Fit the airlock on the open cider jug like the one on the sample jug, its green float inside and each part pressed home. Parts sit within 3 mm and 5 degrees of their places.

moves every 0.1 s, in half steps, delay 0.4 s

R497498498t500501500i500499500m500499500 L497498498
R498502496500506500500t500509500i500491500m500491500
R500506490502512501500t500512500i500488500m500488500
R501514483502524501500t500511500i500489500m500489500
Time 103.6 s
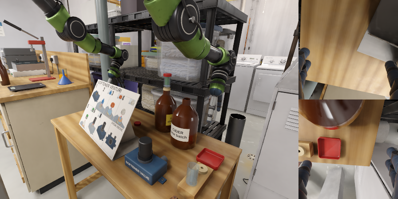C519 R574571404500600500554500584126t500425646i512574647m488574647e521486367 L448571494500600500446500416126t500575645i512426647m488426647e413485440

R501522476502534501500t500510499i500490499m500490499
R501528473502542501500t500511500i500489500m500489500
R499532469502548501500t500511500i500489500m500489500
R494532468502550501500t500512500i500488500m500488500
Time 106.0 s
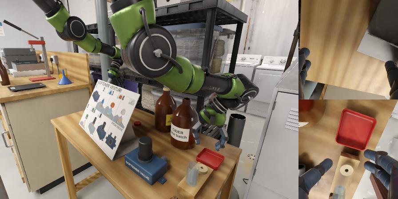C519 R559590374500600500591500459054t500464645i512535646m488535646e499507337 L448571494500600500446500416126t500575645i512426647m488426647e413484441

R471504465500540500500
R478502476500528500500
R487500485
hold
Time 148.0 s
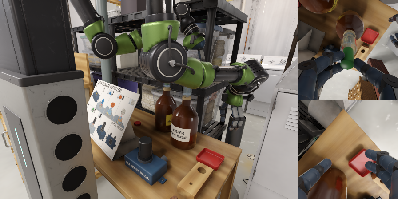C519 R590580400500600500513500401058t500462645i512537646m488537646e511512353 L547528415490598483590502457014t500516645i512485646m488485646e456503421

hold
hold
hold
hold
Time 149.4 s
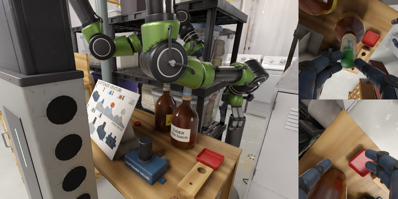C519 R590580400500600500513500401058t500462645i512537646m488537646e511512353 L547532416491598484590502457021t500520645i512481647m488482647e454504421

hold
hold
R489476509500496500500 L496474499t500509501i500492500m500491500
R479452520500492500500 L491450506500496500500t500514501i500486500m500486500
R466422533500488500500 L472432524501490498500t500513500
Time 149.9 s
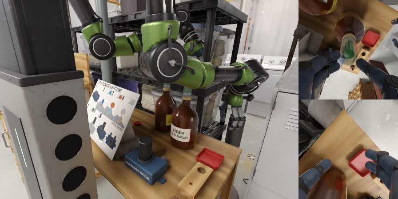C519 R590580400500600500513500401058t500462645i512537646m488537646e511512353 L547532416491598484590502457027t500522645i512478647m488478647e454504421

R455402542500484500500 L449428547503482499500
R448386549500482500500 L421440570503474499500
R441378552498480499500 L406456586503468499500
R439374555498480499500 L396472596503464499500
R436374556498478499500 L392482599503464499500
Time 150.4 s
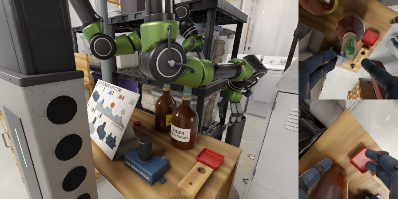C519 R586570404500600500518500402058t500462645i512537646m488537646e510512353 L544524418492598484592501461053t500536646i512465647m488466647e454504422

R431374555500478500500 L391488600503464499500
R427378554500478500500 L391490600502464501500
R418384553500480500500 L390494599502464501500
R408392554500480500500 L390494599502466501500
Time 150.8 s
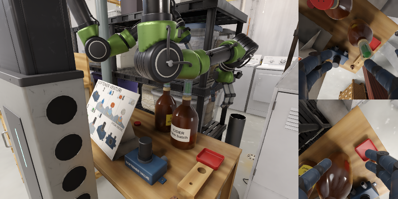C519 R577551412502600499529499404058t500462645i512537646m488537646e509512353 L529518433496599484598501478055t500537645i512464647m488465647e444507424

R395406552502480501500 L388496601502466501500
R383420549502480501500 L388496601499466502500
R372438546503480502500 L388498601499464502500
R364458543503480502500 L391498597499464502500
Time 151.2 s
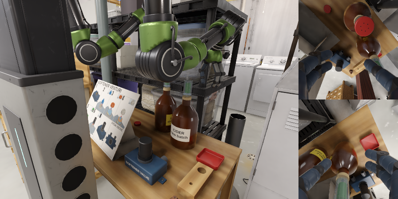C519 R567535420502600499538498408058t500462645i512537646m488537646e510512355 L515517446499599484600501495055t500537645i512464647m488465647e432510424

R360480543503482502500 L395498591497466501500
R359502545502482504500 L405498583497470501500
R362528544502484504500 L420498572497474501500
R368550546502486504500 L436498556499480502500
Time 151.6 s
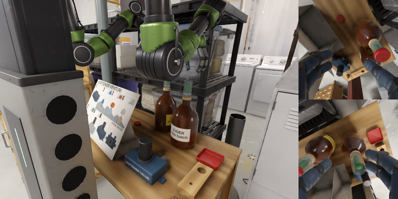C519 R549523428503600500548499412058t500462645i512537646m488537646e510512355 L498517462502599483599501514055t500537645i512464647m488465647e425511423

R376570544502488501500 L459498535
R385586545502488501500
R397598546503490499500
R407608545500492500500
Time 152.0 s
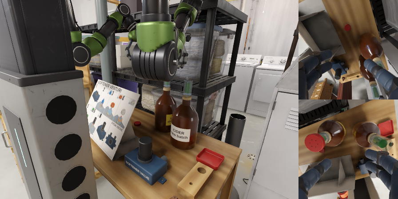C519 R528523435502600501556500417058t500462645i512537646m488537646e507512352 L484516475505598481595501530055t500537645i512464647m488465647e422511424

R415616544500492500500 L498500499
R422622544500492500500
R431628545
R436632544501494498500
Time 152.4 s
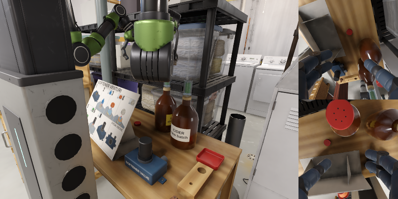C519 R508538444502600501562500421058t500462645i512537646m488537646e506512349 L480516479505598482594501534055t500537645i512464647m488465647e422511424

R445636542502494501500
R451640540
R460642538502496501500 L499498497
R465642537502496501500
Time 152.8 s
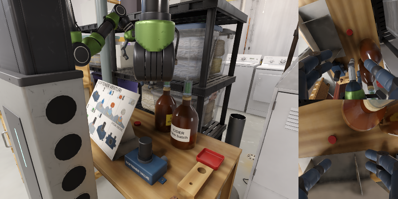C519 R497557451502600500564499424059t500462645i512537646m488537646e507512352 L480516479505598482594502534055t500537645i512464647m488465647e422511424

R471636536
R477626530502498504500
R483606525
R490584518
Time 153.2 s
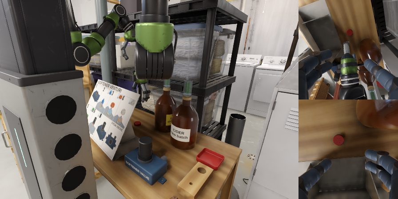C519 R489578458502600500567499426059t500462645i512537646m488537646e506511359 L480516479505598482594502534055t500537645i512464647m488465647e422511424

R495554511502500501500
hold
R500512500
hold
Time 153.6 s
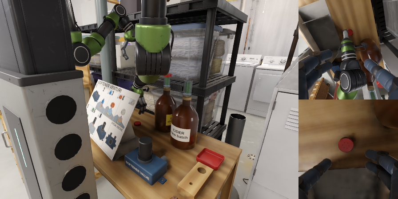C519 R486596462500600500567500426059t500462645i512537646m488537646e505510369 L480516479505598482594502534055t500537645i512464647m488465647e422511424

hold
hold
hold
hold
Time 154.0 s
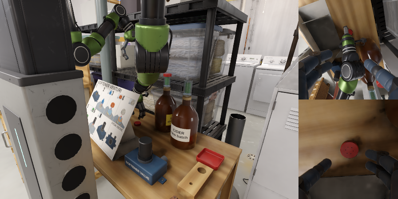C519 R486600463500600500568500426059t500462645i512537646m488537646e505510371 L480516479505598482594502534055t500537645i512464647m488465647e422511424

L501500496
L502500494
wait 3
L501498498
hold
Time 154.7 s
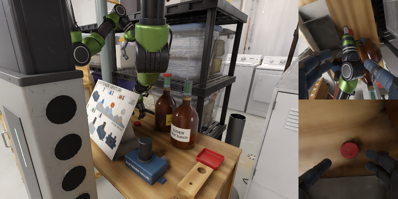C519 R486600463500600500567500426059t500462645i512537646m488537646e505510371 L480516479505598482594502534055t500537645i512464647m488465647e422511424

hold
R501520498
R501540498
R503556499
R503560499
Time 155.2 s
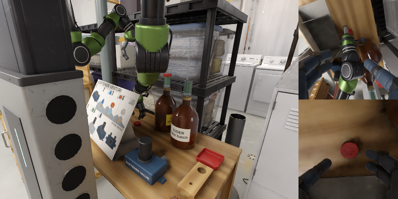C519 R486600463500600500567500426059t500462645i512537646m488537646e505510371 L480516479505598482594502534055t500537645i512464647m488465647e422511424

R501550498500500500500
R499538497
R499522497
hold
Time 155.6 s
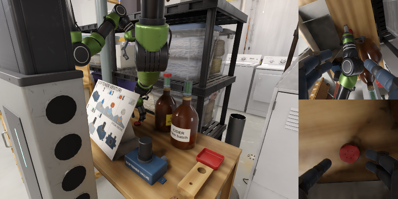C519 R486607463500600500568500426059t500462645i512537646m488537646e504508376 L480516479505598482594502534055t500537645i512464647m488465647e422511424

hold
Rt500504500i500496500m500496501
Rt500512500i500488500m500488501
Rt500512500i500488500
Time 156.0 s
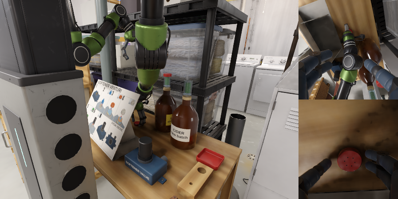C519 R486612463500600500567500426059t500462645i512537646m488537646e504507379 L480516479505598482594501534055t500537645i512464647m488465647e422511424

Rt500512500i500488500m500488500
Rt500503499i500498499m500497499
Rt500510497i500493498m500492498
Rt500518494i500487496m500486496
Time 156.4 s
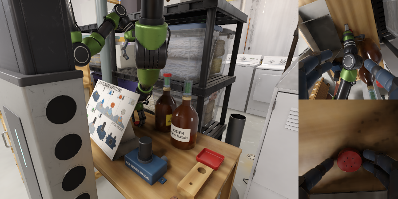C519 R486613463500600500567500426041t500470646i512529647m488529647e504507379 L480516479505598482594502534055t500537645i512464647m488465647e422511424

Rt500521492i500484495m500484495
Rt500521493i500482495m500482495
hold
hold
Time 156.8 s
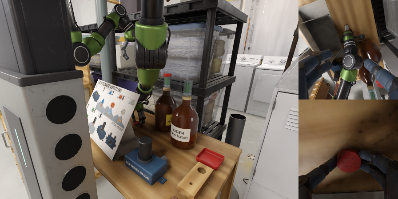C519 R486613463500600500568500426036t500474645i512527646m488527647e504507379 L480516479505598482594502534055t500537645i512464647m488465647e422511424

R501482498
R501462498
R502436497
R507416490498500499500
R514394483
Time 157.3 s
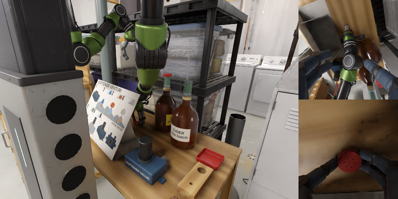C519 R486612463500600500568500426035t500475644i512527646m488527647e504507379 L480516479505598482594502534055t500537645i512464647m488465647e422511424

R521380476498502496500
R526370469499504494500
R531366465499504494500
R534366460499504494500
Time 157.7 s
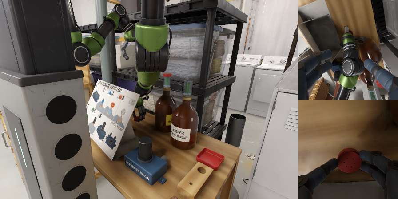C519 R487598462500600500568500426035t500475644i512527646m488527647e505510371 L480516479505598482594501534055t500537645i512464647m488465647e422511424

R539366456497504493500
R543368454497506493500
R548372450497506493500
R553376447498508496500
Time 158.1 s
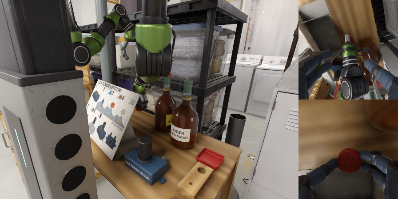C519 R491580458503600500566498425035t500475644i512527646m488527647e506511360 L480516479505598482594502534055t500537645i512464647m488465647e422511424

R558382443498508496500
R566386438498508499500
R573392436498510499500
R578398432499510502500
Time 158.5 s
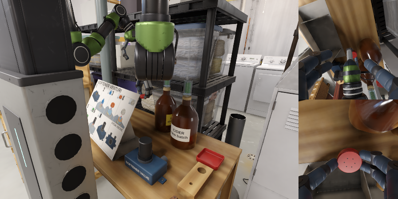C519 R499560451506600499564496423035t500475644i512527646m488527647e506512352 L480516479505598482594502534055t500537645i512464647m488465647e422511424

R581404430499512502500
R588412427499512502500
R593422423501512503500
R598436419501512503500
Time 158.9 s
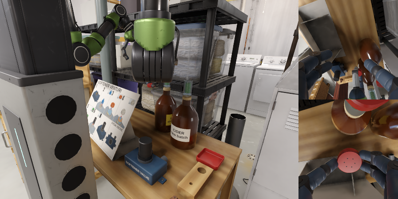C519 R509543441506600499560496420035t500475644i512527646m488527647e506512346 L480516479505598482594501534055t500537645i512464647m488465647e422511424

R602454417501514503500
R599474417499514504500
R595490424499512504500
R580504436499510504500
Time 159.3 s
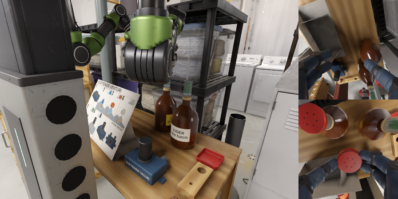C519 R525529428503600499554498416034t500475644i512527646m488527647e503511343 L480516479505598482594502534055t500537645i512464647m488465647e422511424

R562510450501508503500
R540510466
hold
hold
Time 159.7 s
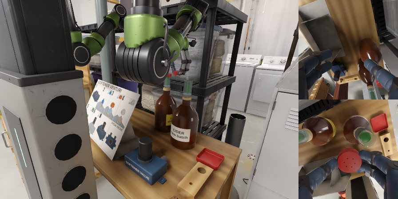C519 R540527417500600500548499412034t500475644i512527646m488527647e500511342 L480516478505598482594502534055t500537645i512464647m488465647e422511424

hold
hold
hold
hold
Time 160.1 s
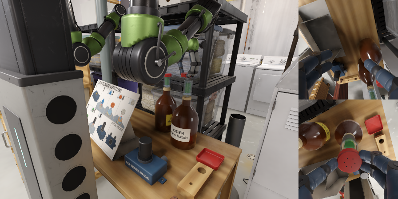C519 R543528414500600500546500411034t500475644i512527646m488527647e498511343 L480516479505598482594502534055t500537645i512464647m488465647e422511424

R507506504498500499500
R512514508497500498500
R516516508
R516516508497500498500
R511516505t500519494m500481494
R505514503
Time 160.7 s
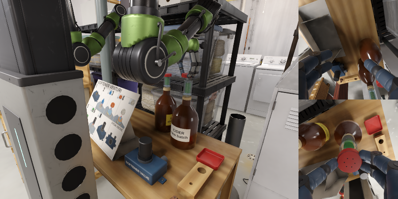C519 R544529415500600499546499411034t500475644i512527646m488527647e499511343 L480516478505598482594502534055t500537645i512464647m488465647e422511424

R500510500
hold
hold
hold
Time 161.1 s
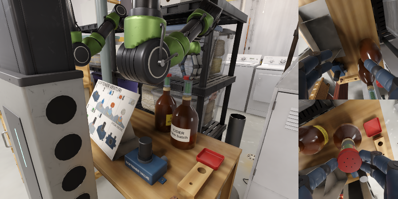C519 R546532416501600497546497411035t500475645i512526646m488526647e500511345 L480516479505598482594502534055t500537645i512464647m488465647e422511424

hold
R499504497500504500500
R499510497500508500500
R499514497500510500500
R498516499500512500500
R498514499500512500500
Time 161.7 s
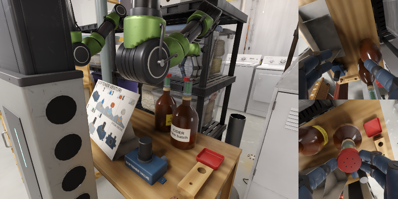C519 R546533416501600497546497411035t500475645i512526646m488526647e500511344 L480516479505598482594502534055t500537645i512464647m488465647e422511424

R498514499501512498500
R498516499
R499514497500506500500
R498510499
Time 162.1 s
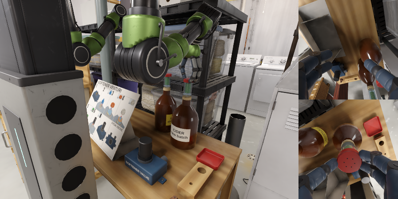C519 R546535416501600497541497409034t500475645i512526646m488526646e499511343 L480516478505598482594502534055t500537645i512464647m488465647e422511424

hold
R499510497
hold
hold
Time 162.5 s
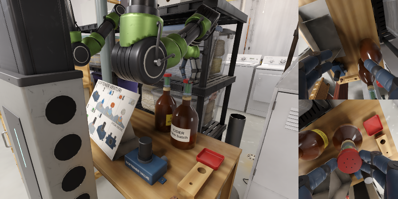C519 R546535416501600498537497407034t500475644i512526646m488526646e498511342 L480516478505598482594501534055t500537645i512464647m488465647e422511424

R499498497
R499496497
R499492497
R499490497
hold
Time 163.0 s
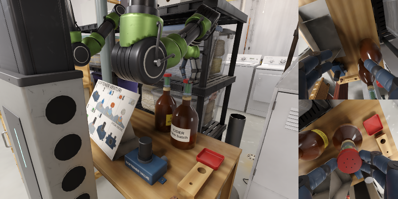C519 R546535416501600497537497407034t500475644i512526646m488526646e498511342 L480516478505598482594501534055t500537645i512464647m488465647e422511424

R498492499
hold
hold
R497498498
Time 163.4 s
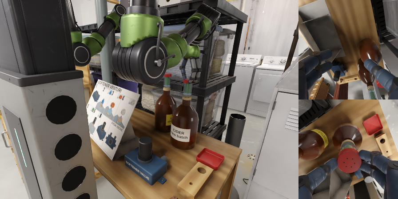C519 R547535416501600497537497407035t500474645i512526646m488526646e498511342 L480516479505598482594502534055t500537645i512464647m488465647e422511424

hold
hold
R499498497
R498498499
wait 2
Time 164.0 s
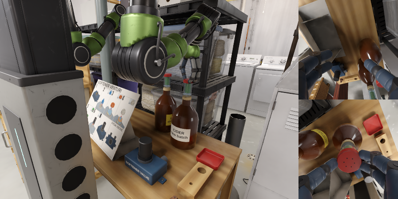C519 R546535416501600497537497407035t500474645i512526646m488526646e498511342 L480516479505598482594502534055t500537645i512464647m488465647e422511424

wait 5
Rt500516495i500486496m500486496
Rt500506499i500494499m500494499
Rt500499500i500501500m500501500
Rt500498500i500502500m500502500
R498500499t500497500i500503500m500503500
Rt500496500i500504500m500504500
Rt500495500i500505500m500504500
hold
Ri500502500
hold
R499496497t500496500i500503500m500503500
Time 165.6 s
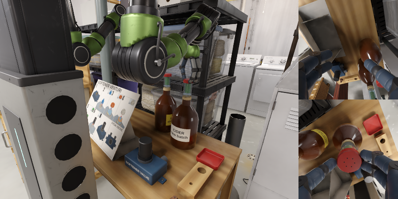C519 R546535416501600497537497407043t500470645i512530647m488530647e498511342 L480516479505598482594502534055t500537645i512464647m488465647e422511424

R499476497t500489501i500510500m500511500
R501450496
R503426485501506503500t500493500
R507418468501514506500
R515434438499526509500
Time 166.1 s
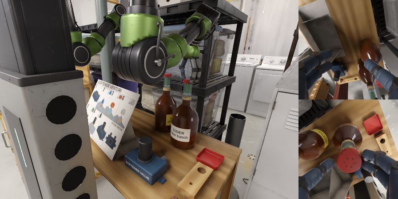C519 R546534416501600497537497407055t500463645i512536647m488535647e498511342 L480516479505598482594502534055t500537645i512464647m488465647e422511424

R524462408497534512500
R530496388494540513500
R529520382491542513500
R521530386491540510500
